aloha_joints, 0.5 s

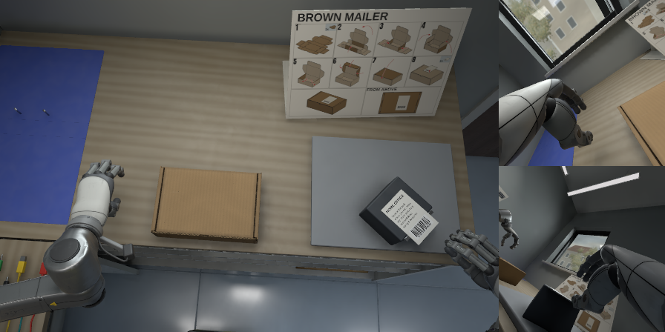R joints 22 62 -78 40 45 98 37, 529 -564 981, 63 68 -37, 25 27 93, 36, tips 14 24 134, 25 76 135, 6 77 136, -11 77 131. L joints 33 50 -64 123 -9 -80 86, 606 190 1028, 38 4 -93, -92 -8 -38, 45, tips 14 -20 134, 25 -81 136, 7 -81 135, -11 -82 131. Torso joints 872. Base. Camera 378 -117 1882, 33 2 -94, 6 -100 0
[0.573, 0.868, -1.114, 2.153, -0.163, -1.390, 1.503, 0.43, 0.014, -0.020, 0.134, 0.025, -0.081, 0.136, 0.007, -0.081, 0.135, -0.011, -0.082, 0.131, 0.381, 1.077, -1.360, 0.692, 0.786, 1.704, 0.643, 0.35, 0.014, 0.024, 0.134, 0.025, 0.076, 0.135, 0.006, 0.077, 0.136, -0.011, 0.077, 0.131, 0.872, 0.000, 0.000, 0.000]

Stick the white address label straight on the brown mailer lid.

[0.572, 0.868, -1.114, 2.155, -0.164, -1.392, 1.503, 0.43, 0.013, -0.020, 0.134, 0.025, -0.081, 0.136, 0.007, -0.081, 0.135, -0.011, -0.082, 0.131, 0.425, 0.915, -1.406, 0.442, 0.811, 1.762, 0.694, 0.34, 0.014, 0.025, 0.134, 0.025, 0.076, 0.135, 0.006, 0.076, 0.136, -0.011, 0.078, 0.131, 0.872, 0.000, 0.000, 0.000]
